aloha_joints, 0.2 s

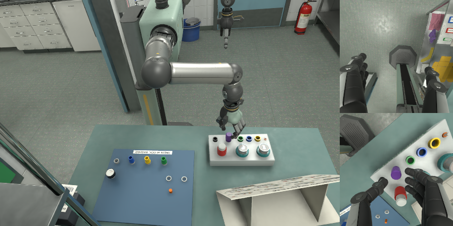R joints -14 107 3 118 -71 9 151, 388 -472 125, 1 0 -100, 87 -48 1, 38, tips 0 -28 145, 23 28 147, 0 27 146, -23 27 146. L joints 129 39 -110 135 -73 26 -86, 380 155 235, 0 0 -100, 0 -100 0, 126, tips 0 76 145, 23 -74 147, 0 -74 147, -23 -74 147. Torso joints 770. Base. Camera 312 -1157 945, -19 68 -71, 98 14 -12
[2.260, 0.678, -1.916, 2.349, -1.271, 0.448, -1.494, 1.00, 0.000, 0.076, 0.145, 0.023, -0.074, 0.147, 0.000, -0.074, 0.147, -0.023, -0.074, 0.147, -0.249, 1.870, 0.055, 2.065, -1.240, 0.155, 2.644, 0.30, 0.000, -0.028, 0.145, 0.023, 0.028, 0.147, 0.000, 0.027, 0.146, -0.023, 0.027, 0.146, 0.770, 0.000, 0.000, 0.000]

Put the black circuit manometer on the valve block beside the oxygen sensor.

[2.260, 0.677, -1.916, 2.348, -1.271, 0.448, -1.494, 1.00, 0.000, 0.076, 0.145, 0.023, -0.074, 0.147, 0.000, -0.074, 0.147, -0.023, -0.074, 0.147, -0.239, 1.888, 0.045, 2.064, -1.232, 0.173, 2.645, 0.30, 0.000, -0.030, 0.145, 0.023, 0.027, 0.147, 0.000, 0.027, 0.146, -0.023, 0.026, 0.147, 0.770, 0.000, 0.000, 0.000]
